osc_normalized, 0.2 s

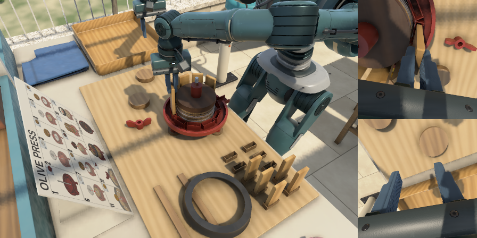R 390 -331 222, 0 0 -100, 98 -18 0, 47. L 469 -37 183, 0 0 -100, 95 -32 0, 9. Base. Camera 768 524 694, -35 -61 -71, -86 51 -1

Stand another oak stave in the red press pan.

[0.000, 0.000, 0.000, 0.000, 0.000, 0.000, 0.14, 0.000, -0.001, -0.067, 0.000, 0.000, 0.000, 1.00, 0.000, 0.000, 0.000]
